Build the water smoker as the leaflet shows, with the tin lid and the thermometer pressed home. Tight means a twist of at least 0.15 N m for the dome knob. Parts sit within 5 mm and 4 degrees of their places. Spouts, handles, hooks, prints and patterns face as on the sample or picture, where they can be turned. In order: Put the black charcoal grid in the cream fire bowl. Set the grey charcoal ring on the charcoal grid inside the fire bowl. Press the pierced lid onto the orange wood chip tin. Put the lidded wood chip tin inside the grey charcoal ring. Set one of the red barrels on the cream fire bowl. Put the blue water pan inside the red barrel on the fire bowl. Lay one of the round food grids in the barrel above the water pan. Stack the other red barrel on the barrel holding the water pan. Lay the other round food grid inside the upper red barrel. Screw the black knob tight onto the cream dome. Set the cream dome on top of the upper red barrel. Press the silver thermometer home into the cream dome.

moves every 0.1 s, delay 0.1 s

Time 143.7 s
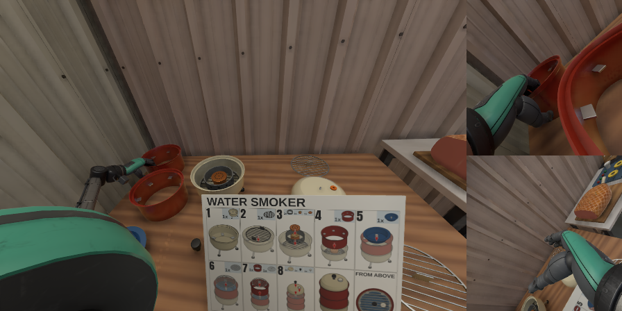C534 R580510297447517583585517550096t515488623i521606624m504606625r487607622l472604602e616551186 L385618398518590540464544418032t515477624i521429625m504430625r487431622l473427609e405578288 E535526

Lt500496500i500504500m500505500r500505500
Lt500496500i500504500r500505500
Lt500496500i500504500m500505500r500505500
Lt500496500i500504500m500505500r500505500
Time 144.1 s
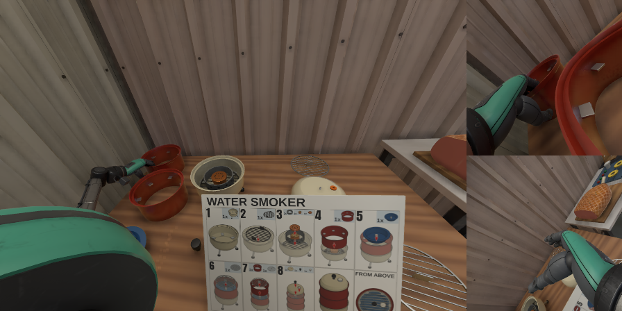C534 R580510297447517583585517550096t515488623i521606624m504606625r487607622l472604602e616551186 L385619398518590540464544418023t515473624i521434625m504436625r487437622l473425609e405578289 E535526

Lt500496500i500504500m500505500r500505500
Lt500496500i500504500m500505500r500505500
Lt500496500i500499500m500505500r500505500
Lt500496500m500505500r500505500
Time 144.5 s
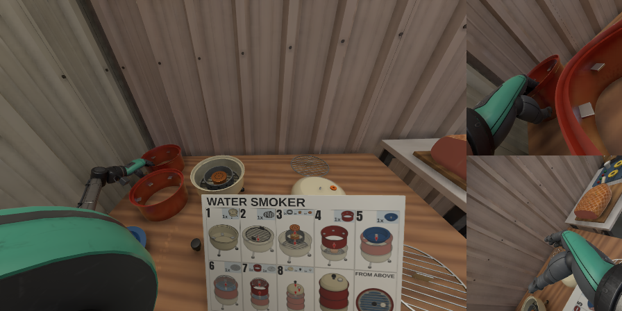C534 R580510297447517583585517550096t515488623i521606624m504606625r487607622l472604602e616551186 L385619398518590540464544418013t515468624i521438625m504442625r487443622l473425609e405578288 E535526

Lt500496500m500505500r500505500
Lt500496500m500504500r500501500
Lt500498500i500501500m500501500
Lt501483493i499509497m500504497l500501500
